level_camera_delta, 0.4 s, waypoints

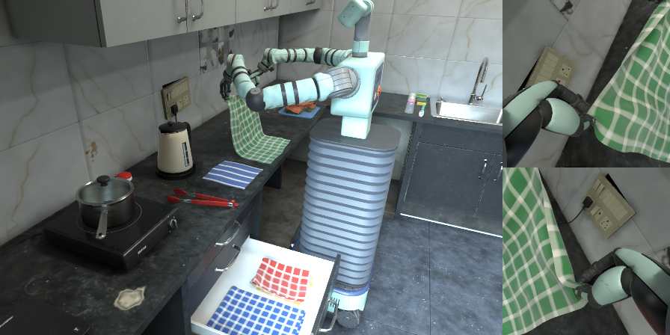R 22 514 1953, 3 100 -1, -100 3 -1, 0, tips 13 36 103, 17 47 105, 3 45 104. L -106 489 1704, 3 100 -1, 62 -3 -79, 0, tips 13 -42 101, 19 -44 105, 4 -40 102. Base. Camera 1597, 1 45 89, 100 -2 0

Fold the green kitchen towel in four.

R463535517501501502500t503525487i500481491m501493496 L460537519501500502500t504481489i497518491m500503498
